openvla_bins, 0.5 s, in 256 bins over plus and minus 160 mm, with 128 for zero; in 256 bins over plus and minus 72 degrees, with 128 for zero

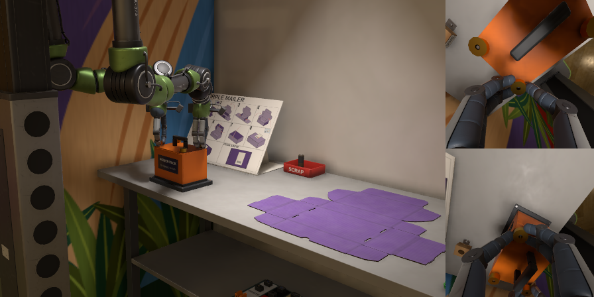R -71 -20 1607, -1 98 21, -23 20 -95, 16, tips 0 -18 145, 12 15 146, -12 15 146. L -220 -26 1637, -1 97 23, -4 23 -97, 16, tips 0 17 145, 12 -16 146, -12 -16 145. Base. Camera 1285, 1 -98 -22

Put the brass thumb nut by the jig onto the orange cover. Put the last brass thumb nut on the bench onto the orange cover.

127 128 128 129 47 110 60 128 122 128 128 135 128 128 135 128 129 128 128 129 47 109 60 128 133 128 128 121 128 128 121 128 128 128 128
